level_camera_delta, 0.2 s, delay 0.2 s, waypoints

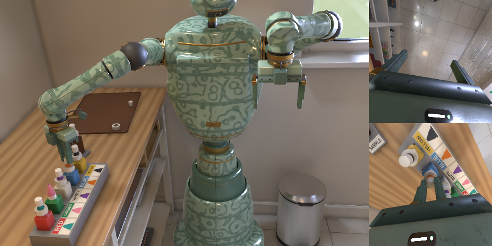R -440 723 1088, 0 100 -1, 79 0 -61, 20. L 228 506 984, 0 100 0, 99 0 -12, 110. Base. Camera 1746, -3 49 87, 100 6 0

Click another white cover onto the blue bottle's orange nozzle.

R500493500501500499481 L498500499500500500500 B500500500
